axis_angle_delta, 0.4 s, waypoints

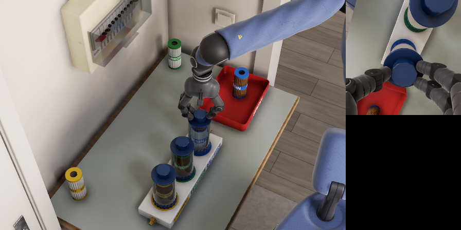R 630 -38 1088, 1 0 -100, 68 74 1, 39, tips 0 -31 176, 15 31 178, -15 29 178. Camera -287 648 2472, 54 -34 -77, -55 -84 -1

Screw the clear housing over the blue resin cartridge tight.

position: 0.2 -0.1 0.0; rotation: -0.02 0.00 1.00 44.8; gripper: 4.4; thumb: 0.0 -0.3 0.0; index: 0.0 0.3 0.0; middle: 0.0 0.4 0.0
